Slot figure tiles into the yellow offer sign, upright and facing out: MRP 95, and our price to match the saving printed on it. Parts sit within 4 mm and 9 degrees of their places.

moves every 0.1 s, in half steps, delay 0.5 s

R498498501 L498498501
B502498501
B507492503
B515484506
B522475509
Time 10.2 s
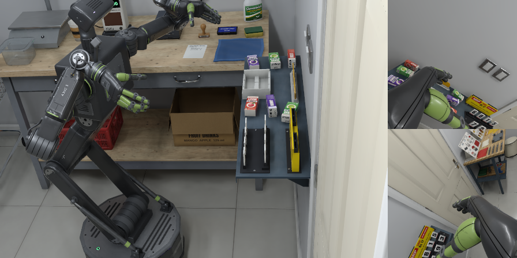C536 R442712593591537517509522403096t515488623i521606624m504606625r487607622l472604602e357743573 L493718724538538415409497458096t515512623i521394624m504394625r487393622l472396602e458750811

B529468512
B535462514
B539458516
B542454517
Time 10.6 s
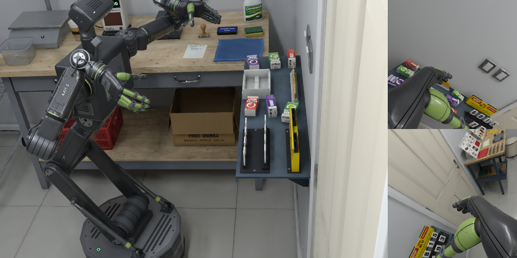C536 R443712592591537517509522403096t515488623i521606624m504606625r487607622l472604602e358743571 L493718724538537415409497458096t515512623i521394624m504394625r487393622l472396602e458750810

B544452518
B546450518
B546451518
B544452518
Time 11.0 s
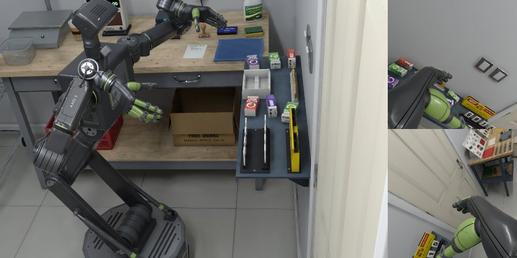C536 R454712575590537521513523403096t515488623i521606624m504606625r487607622l472604602e368743555 L499718709541538417411497454096t515512623i521394624m504394625r487393622l472396602e461750796

B541455517
B536460515
B532466513
B526471511
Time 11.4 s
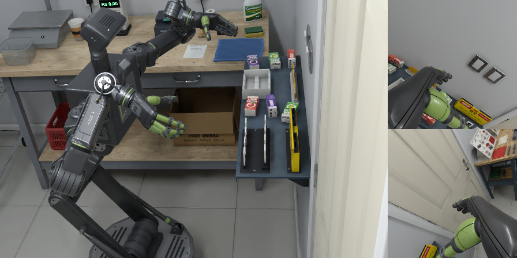C536 R471712553589537526518522404096t515488623i521606624m504606625r487607622l472604602e387743528 L509718689546538419414497450096t515512623i521394624m504394625r487393622l472396602e466750775

B519479508
B512487505
B505495502
hold
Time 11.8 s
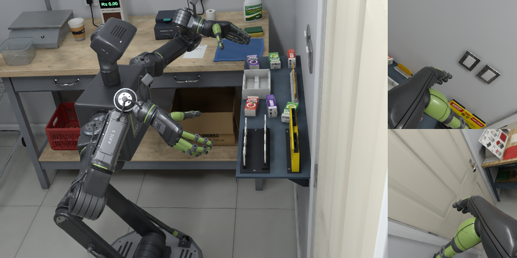C536 R488713533588537530523523405096t515488623i521606624m504606625r487607622l472604602e405743505 L519718671550538422416497445096t515512623i521394624m504394625r487393622l472396602e471750755

hold
hold
hold
hold
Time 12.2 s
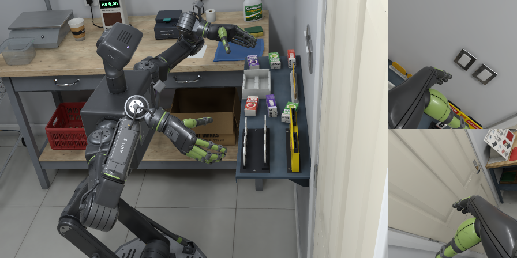C536 R495713525587537532525523406096t515488623i521606624m504606625r487607622l472604602e415743493 L524718664551538423417497444096t515512623i521394624m504394625r487393622l472396602e474750745

hold
hold
hold
hold
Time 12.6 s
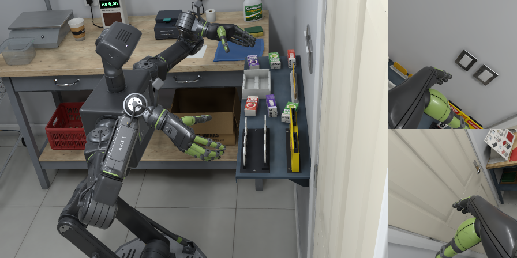C536 R494712527587537532525522406096t515488623i521606624m504606625r487607622l472604602e415743493 L523718665551538423417497444096t515512623i521394624m504394625r487393622l472396602e475750745

Lr500502500
Li501500500m501500500r500520501l501508504
Li502500500r501552487l503537506
Lm502500500r502563458l507561486
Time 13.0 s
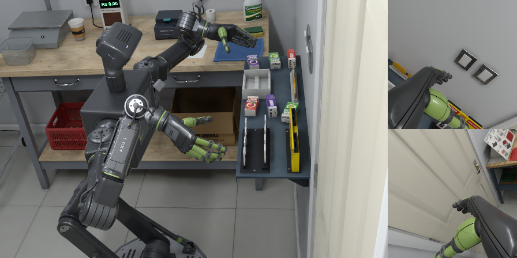C536 R495712526587537532525523406096t515488623i521606624m504606625r487607622l472604602e415743493 L524718665551538423417497444096t515512623i521394624m504394625r487393622l472396602e475750744

Li502500500r502543447l506554461
Lr502515460l505528455
Lr501501486l501505473
Lr500500498l500500491
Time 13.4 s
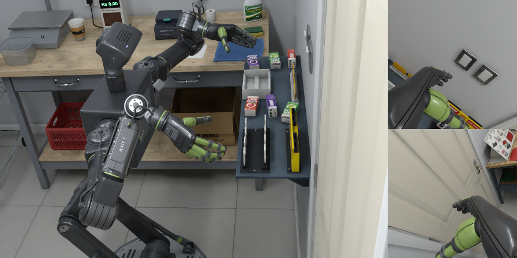C536 R495712526587537532525523406096t515488623i521606624m504606625r487607622l472604602e415743493 L524718665551538423417497444096t515512623i522395624m504394625r487405623l472400605e475750744

L499500498t500495501i500507501m500506500r500500497l500499495
L498510490504504500500t500488501i500515501m500512500
L499522477510508502500t500488501i500514501m500512500
L498536461517514504500t500487500i500511500m500512500
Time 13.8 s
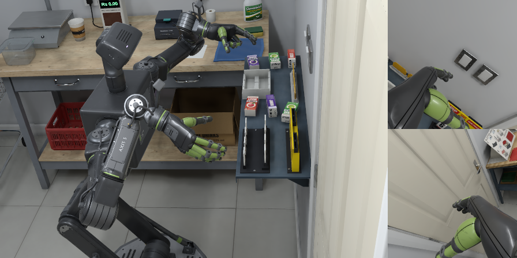C536 R495712526587537532525522406096t515488623i521606624m504606625r487607622l472604602e415743493 L524718665551538423417497444096t515512623i524395624m506394625r490460570l479462568e475750744

L500548450522518506500t500488500i500511500m500512500
L499556444525520507500t500487500i500511500m500512500
L498558440527522506500t500487500i500511500m500512500
L498558440527522506500t500489500i500512500m500512500
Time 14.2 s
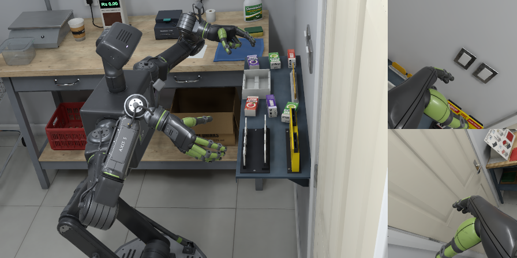C536 R495712526587537532525522406096t515488623i521606624m504606625r487607622l472604602e415743493 L523720663550540423416498445085t515504624i524406626m506402625r490460567l479461560e475750744

L498558440527520506500t500490500i500512500m500512500
L498560440527522506500t500491500i500506500m500512500
L500558439525522507500t500491500i500506500m500505500
L500558439525522507500t500497500m500505500
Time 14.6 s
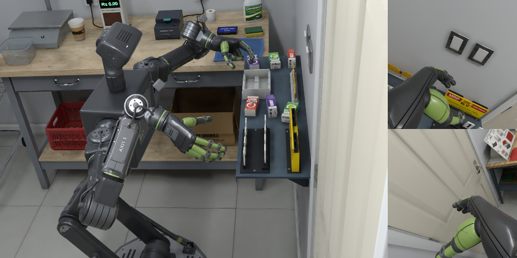C536 R495712526587537532525523406096t515488623i521606624m504606625r487607622l472604602e415743493 L523731652537554425410502457056t515489624i524419626m506417625r490460566l479461560e482752739

L497558438527520506500t500497500
L498558440527520506500t500498499i500503499m500503499l500500499
L496558441525522507500t501491498i499505498m500505498r500499498l500500498
L497556443524520505500t500498500i500500499m501500500r500500499l501500500
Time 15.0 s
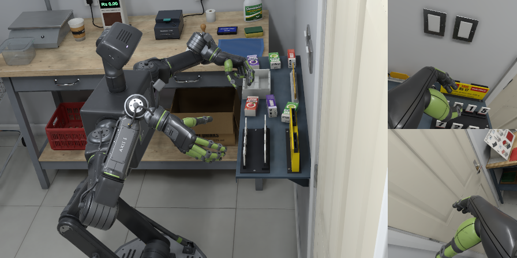C536 R495712526587537532525523406096t515488623i521606624m504606625r487607622l472604602e415743493 L522745639522570432404505473031t515477624i524431626m506432625r490460566l479461560e491755730

L497550449521518504500i500498501m500499501
L498538461517514504500r500500501l500500501e516500462
L498524475512508503500
L498510490
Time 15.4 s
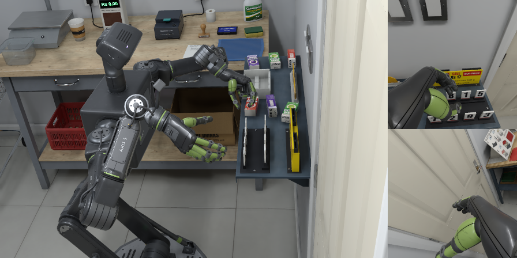C536 R495712526587537532525523406096t515488623i521606624m504606625r487607622l472604602e415743493 L522759626508583445401503490022t515472624i524436625m506435625r490460566l478461560e499757718

L497502499500502500500
hold
hold
hold
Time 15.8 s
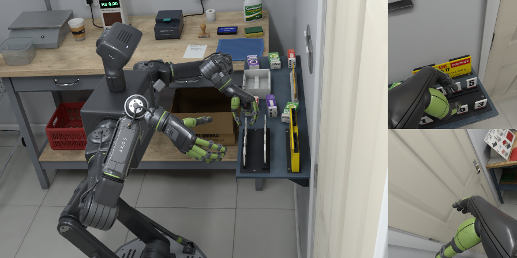C536 R495712526587537532525523406096t515488623i521606624m504606625r487607622l472604602e415743493 L521770616499590457400500503021t515471624i524434626m506435625r490460566l479461560e504759707

hold
L497496503
hold
hold
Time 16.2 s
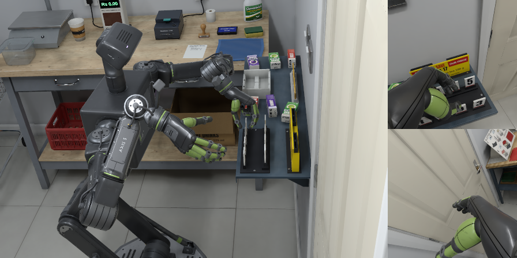C536 R495712526587537532525523406096t515488623i521606624m504606625r487607622l472604602e415743493 L521771615498591458400500504021t515471624i524434626m506435625r490460566l478461560e505759705

hold
L496512502
L496530500500498500500
L496542500
L497546499
L497544499
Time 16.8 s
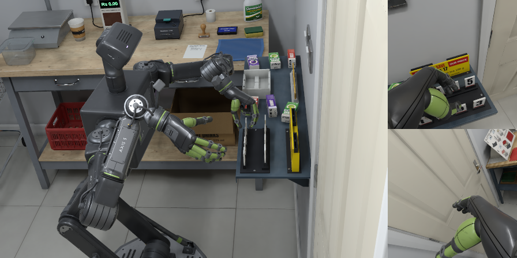C536 R495712526587537532525523406096t515488623i521606624m504606625r487607622l472604602e415743493 L521770615498591458400500504021t515471624i524434626m506435625r490460566l478461560e505759705

L498540501
L497534503
L497526503
L499514503
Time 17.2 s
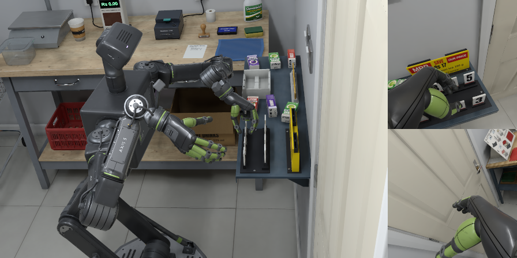C536 R495712526587537532525523406096t515488623i521606624m504606625r487607622l472604602e415743493 L521777614499591458400500503021t515471624i524434626m506435625r490460566l478461560e504762706

L499504503
hold
hold
L499498503t500495500i500507500m500505500
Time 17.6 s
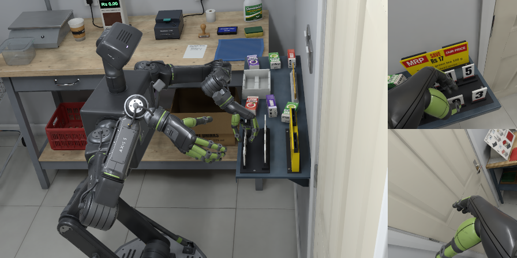C536 R495712526587537532525523406096t515488623i521606624m504606625r487607622l472604602e415743493 L520786614499591458400500503021t515471624i524434626m506435625r490460566l478461560e502768707

L501500502
Lt500495500i500507500m500505500
Lt500496500i500507499m500506500
Lt500496500i500507500m500505500
Lt500496500i500506500m500506500
Lt500496500i500505500m500506500
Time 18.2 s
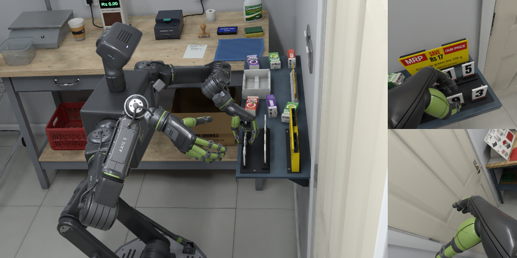C536 R495712526587537532525523406096t515488623i521606624m504606625r487607622l472604602e415743493 L520787614499591458400500503020t515470624i524436626m506436626r490460566l478461560e502769708

Lt500499500i500503499m500503500
Lt500495498i499504498m500501498r500500499l501500499
L499496503t501490496i498505497m500502497r500500497l501500497
L499484503t501486495m500503497
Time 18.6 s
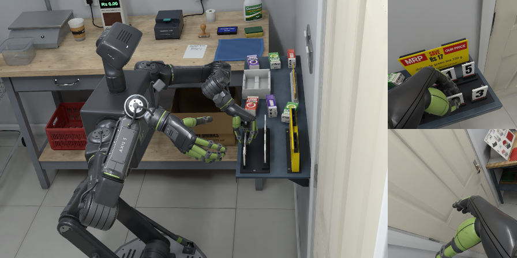C536 R495712526587537532525523406096t515488623i521606624m504606625r487607622l472604602e415743493 L521788614499591458400500503005t515464624i524445626m506443626r490460566l478461560e502769708

L499466503i499502499r500500497
L499444503r500500497l501500497e512464493
L497428503
L499412503t503487496r500500497
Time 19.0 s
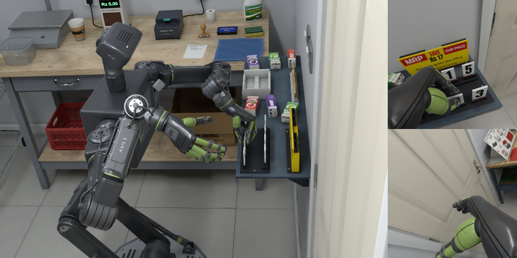C536 R495712526587537532525523406096t515488623i521606624m504606625r487607622l472604602e415743493 L521787614499591458400500503001t515465625i524450626m506447626r490460566l478461560e502769708

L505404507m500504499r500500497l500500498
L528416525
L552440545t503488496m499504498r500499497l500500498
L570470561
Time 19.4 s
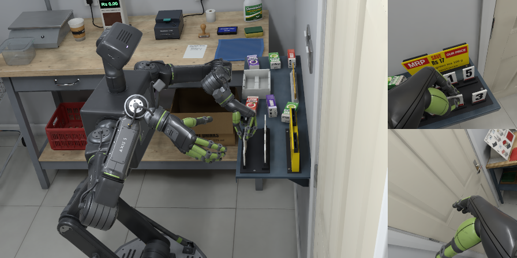C536 R495712526587537532525523406096t515488623i521606624m504606625r487607622l472604602e415743493 L521781614499591458400500503000t514463624i523450625m506447624r490460562l479461557e503765707

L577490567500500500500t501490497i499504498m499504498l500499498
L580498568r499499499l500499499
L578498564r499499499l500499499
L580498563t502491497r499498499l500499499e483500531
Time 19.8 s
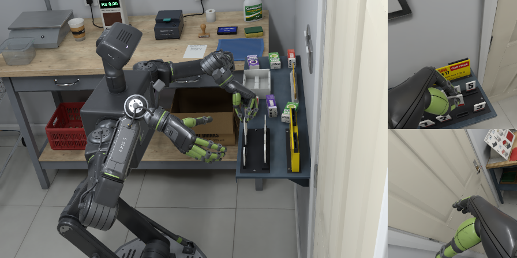C536 R495712526587537532525523406096t515488623i521606624m504606625r487607622l472604602e415743493 L523762616499591458400500503000t515463624i523450625m507447625r491460559l479461554e505755705

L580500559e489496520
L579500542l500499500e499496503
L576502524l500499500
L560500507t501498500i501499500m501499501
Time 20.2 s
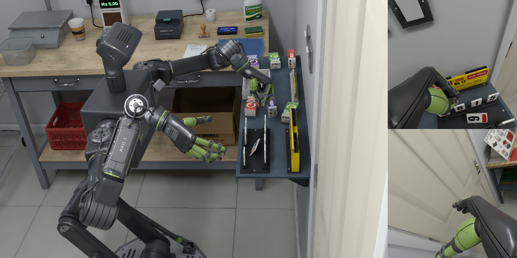C536 R495712526587537532525522406096t515488623i521606624m504606625r487607622l472604602e415743493 L540759629498591459400499503000t514460623i522453625m506450623r490459557l479460552e501755714

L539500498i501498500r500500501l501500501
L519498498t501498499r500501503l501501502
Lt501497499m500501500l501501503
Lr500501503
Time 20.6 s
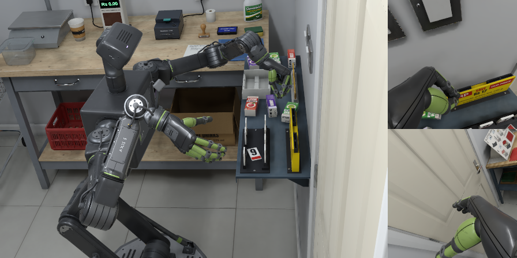C536 R495712526587537532525523406096t515488623i521606624m504606625r487607622l472604602e415743493 L558759641498591459400499503000t514460623i522453624m506450623r490457556l478459551e499755718

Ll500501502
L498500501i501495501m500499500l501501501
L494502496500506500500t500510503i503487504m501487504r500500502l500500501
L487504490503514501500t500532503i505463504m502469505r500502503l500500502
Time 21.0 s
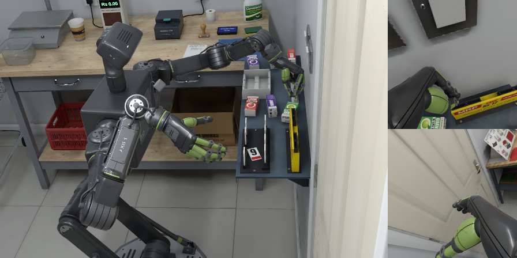C536 R495712526587537532525523406096t515488623i521606624m504606625r487607622l472604602e415743493 L567760642498591459400499503000t514461624i523453625m506449624r490458557l478458552e501754714

L478506484507522501500t500548499i503448500m500449501r500502504
L473508479510528502500t501542496i499458497m499460498
L470510476511532504500t501525496i497477497m498476497r500500502l500500502
L469512474511534504500i497487497m499490498r500500502
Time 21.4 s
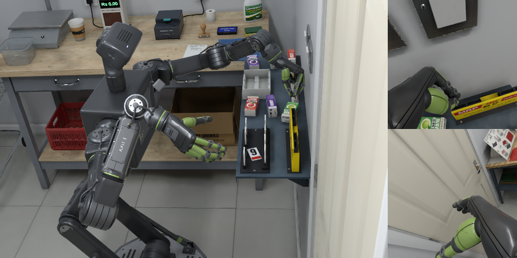C536 R495712526587537532525522406096t515488623i521606624m504606625r487607622l472604602e415743493 L567760642499591459400500503000t514461624i523452625m506450624r490459560l478460555e501754714

L469512474510534502500
L470512476510534502500m500498499r500499501l501500501
L468510477507534501500
L468510477504536500500
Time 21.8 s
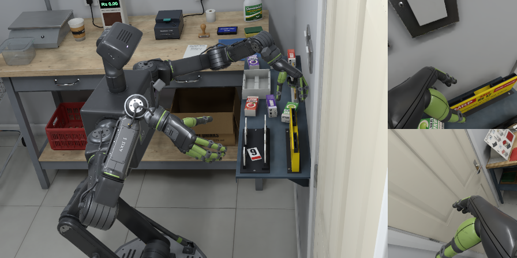C536 R495712526587537532525523406096t515488623i521606624m504606625r487607622l472604602e415743493 L563762638491593464402498518083t515503625i526407628m507403628r490461564l478460556e502754713

L469508479503536501500l500501501
L472508480504534500500
L472506480504534500500
L469506479504536500500
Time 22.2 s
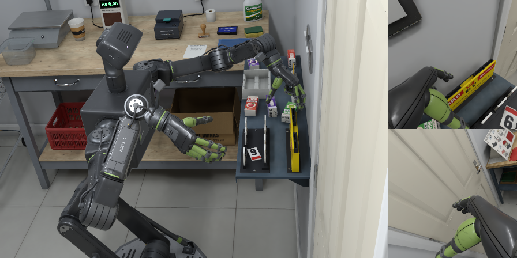C536 R495712526587537532525523406096t515488623i521606624m504606625r487607622l472604602e415743493 L557765633481595474409493542096t515512623i523396625m506394626r490460566l478460558e504755709

L470504480502536499500
L470504480499536498500
L471504484497534499500
L471504484497534499500
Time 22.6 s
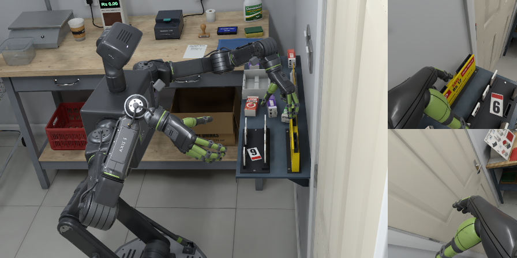C536 R495712526587537532525523406096t515488623i521606624m504606625r487607622l472604602e415743493 L550767628475595483423491564096t515513623i523396625m506394625r490460566l478461559e505756706

L471502484497534499500e505500482
L470502482497536499500e505496482
L471500484497536497500e505500481
L471498484494534496500
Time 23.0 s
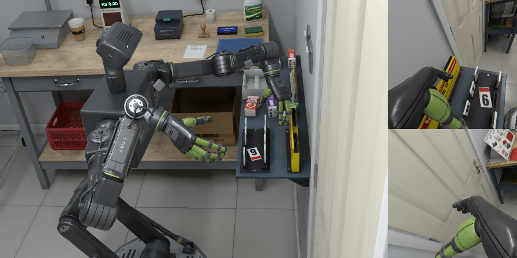C536 R495712526587537532525523406096t515488623i521606624m504606625r487607622l472604602e415743493 L544769624472596492443490582096t515513623i523396625m506394625r490460566l478461559e506757701

L472500486492534497500
L472500486492534497500
L472498486490534498500
L472496486490534498500
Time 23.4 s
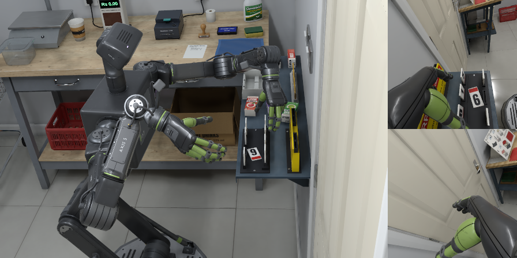C536 R495712526587537532525523406096t515488623i521606624m504606625r487607622l472604602e415743493 L538770620472596498467492594096t515513623i523396625m506394625r490460566l478461559e507757698

L475496487490534498500
L474496485490534498500
L475496487488532497500
L475496487486532497500
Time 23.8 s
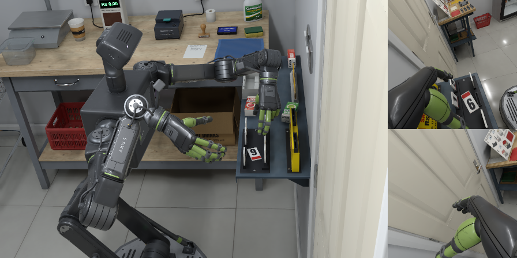C536 R495712526587537532525523406096t515488623i521606624m504606625r487607622l472604602e415743493 L532770616474597500492498600096t515513623i523396625m506394625r490460566l478461559e508759694

L474496490486532497500
L476494489486532497500
L476494489486530497500
L477494488486528497500
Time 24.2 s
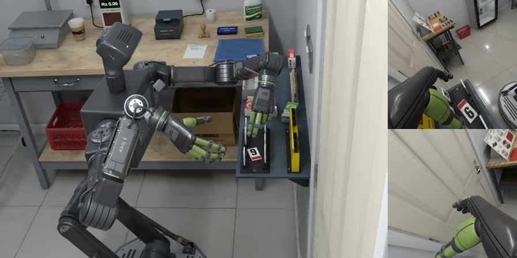C536 R495712526587537532525523406096t515488623i521606624m504606625r487607622l472604602e415743493 L527770612476597500518505598096t515513623i523396625m506394625r490460566l478461559e509760689

L483496492490522498500
L488496497493514499500
hold
L496498502
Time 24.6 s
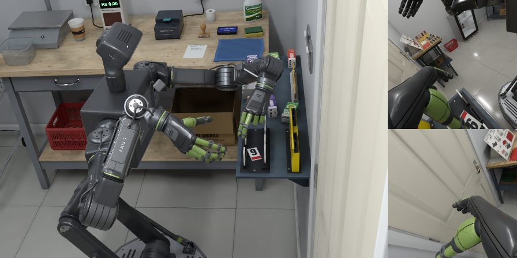C536 R495712526587537532525523406096t515488623i521606624m504606625r487607622l472604602e415743493 L522769609477597495541514590096t515513623i523396625m506394625r490460566l478461559e509762684

L499498503500500500500
hold
hold
hold
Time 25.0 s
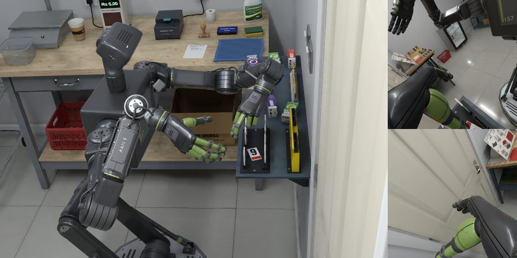C536 R495712526587537532525523406096t515488623i521606624m504606625r487607622l472604602e415743493 L518768606477597491555520581096t515513623i523396625m506394625r490460566l478461559e509764680

hold
hold
hold
hold
hold
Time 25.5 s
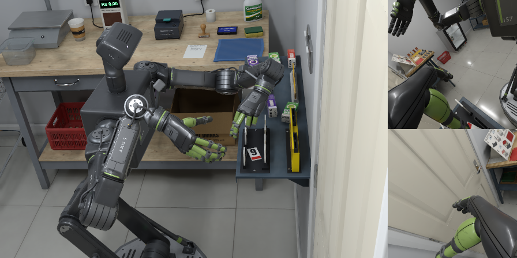C536 R495712526587537532525523406096t515488623i521606624m504606625r487607622l472604602e415743493 L518768606477597491556521580096t515513623i523396625m506394625r490460566l478461559e509764680

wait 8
L496518502
L498540501
L501554502
L501562502e492530512
L499566503
L499564503
L498558501
L500552500
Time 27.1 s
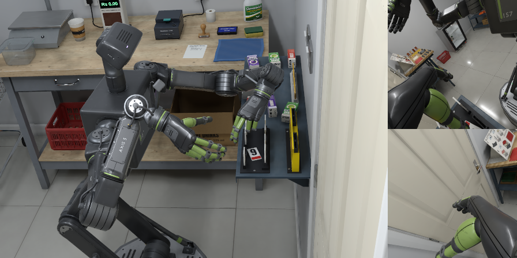C536 R495712526587537532525523406096t515488623i521606624m504606625r487607622l472604602e415743493 L518774606477597491556521581096t515513623i523396625m506394625r490460566l478461559e508766681

L501536502
L499522503
L499514498
L501510493
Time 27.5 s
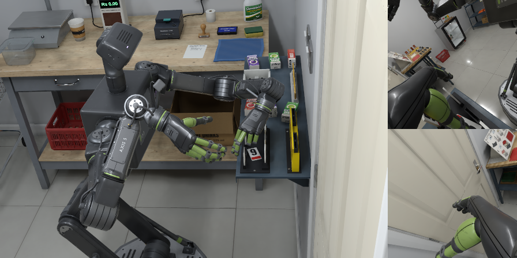C536 R495712526587537532525523406096t515488623i521606624m504606625r487607622l472604602e415743493 L518788606477597491556521580096t515513623i523396625m506394625r490460566l478461559e506773683

L504504483
L507502475
L505502472t498497501
L502502471
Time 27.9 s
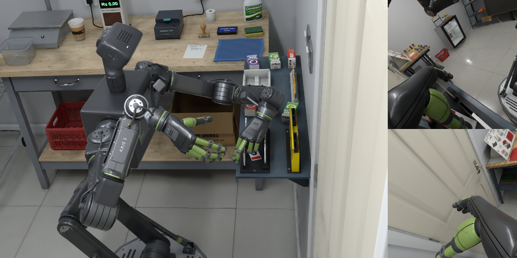C536 R495712526587537532525523406096t515488623i521606624m504606625r487607622l472604602e415743493 L519796606477597491556521580096t515513623i523396625m506394625r490460566l478461559e504778684

L500502470t497496501
L497500469t497495501
L495500469
L494500470t498496501
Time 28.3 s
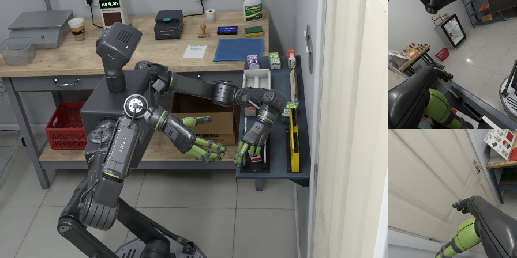C536 R495712526587537532525523406096t515488623i521606624m504606625r487607622l472604602e415743493 L520797602478597491556520581096t517515622i523396625m506394625r490460566l478461559e505777680

L492502471
L492502471t499497501
L492502471t499496501
L492502471
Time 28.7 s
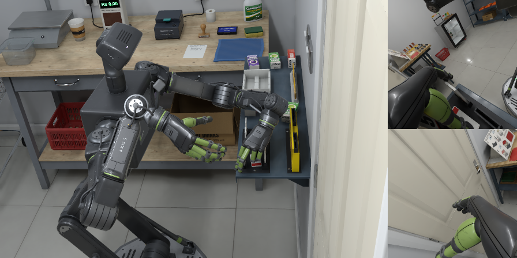C536 R495712526587537532525523406096t515488623i521606624m504606625r487607622l472604602e415743493 L520797595478597492556520581096t515513623i523396625m506394625r490460566l478461559e505776674

L491502469t499495501
L491502469
L492502471t500495501
L494502476
